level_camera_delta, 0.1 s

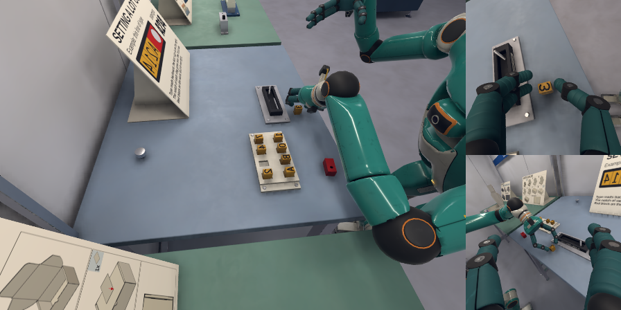R 298 265 729, -55 23 -80, -77 23 60, 126, tips 0 -75 146, 12 74 147, -12 74 147. L 215 452 589, -7 70 71, 95 27 -18, 32, tips 0 25 145, 12 -24 146, -12 -25 147. Base. Camera 495, 0 77 64, 100 0 0

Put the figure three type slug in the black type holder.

R500500500 L500509500500500500499t500500500i500500500m500499500 B500500500
